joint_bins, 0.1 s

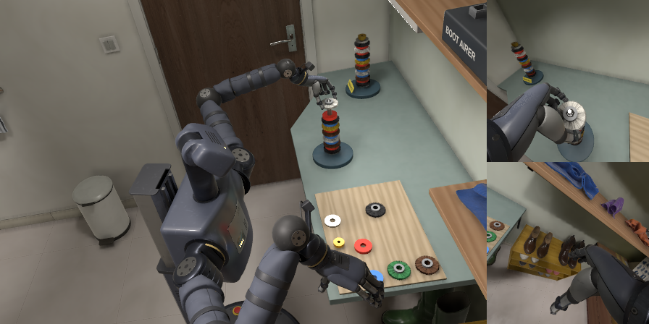R joints 112 60 -62 109 -92 106 -132, 460 -280 387, 0 0 -100, 100 0 0, 96, tips 15 -12 123, 21 106 124, 4 106 125, -13 107 122, -28 104 102. L joints 65 126 -57 101 102 -54 50, 339 648 277, 40 -28 -87, -53 -85 3, 44, tips 14 -7 125, 15 -86 125, 6 -45 63, -10 -43 56, -22 -42 51. Torso joints 605. Camera 511 -873 1256, -28 73 -62, 96 21 -18

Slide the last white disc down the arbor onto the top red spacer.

128 128 128 128 128 128 128 255 128 128 128 128 128 128 128 128 128 128 128 128 128 128 128 129 129 119 132 125 136 129 76 128 128 128 128 128 128 128 128 128 128 128 128 128 128 128 128
